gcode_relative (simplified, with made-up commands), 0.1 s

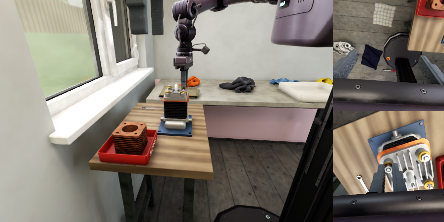R 398 -231 191, 0 0 -100, 24 97 0, 12. L 434 227 399, 0 0 -100, 0 -100 0, 110. Base. Camera 369 512 383, 14 -91 -40, -99 -14 -2

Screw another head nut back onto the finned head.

T1 G91 G1 X0.0 Y-0.3 Z-0.1 A0.0 B0.0 C0.0 S27.0
